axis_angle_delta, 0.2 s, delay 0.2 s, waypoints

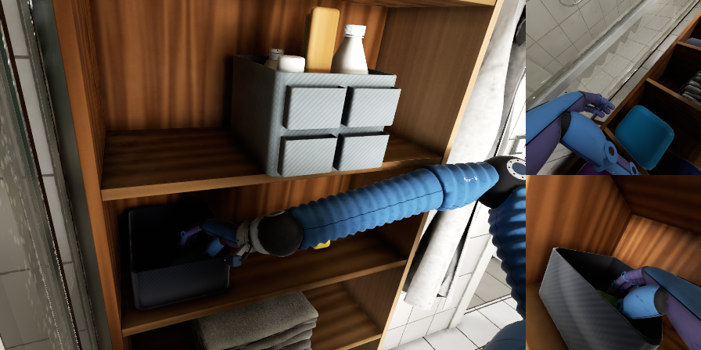R 678 181 1013, 20 47 -86, 85 35 39, 55, tips 15 8 145, 23 78 143, 5 78 143, -10 79 138. L 357 249 422, 87 -46 15, -41 -87 -27, 116, tips 15 27 139, 23 -111 142, 6 -111 142, -11 -112 137. Camera 105 286 1512, 83 -37 -42, -37 -92 8

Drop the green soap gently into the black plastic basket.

right position: 0.1 -0.1 0.1; gripper: 5.5; thumb: 0.0 -0.1 0.0; index: 0.0 0.1 0.0; middle: 0.0 0.1 0.0; ring: 0.0 0.1 0.0
left position: 0.1 -0.1 0.1; rotation: 0.99 -0.11 -0.10 0.3
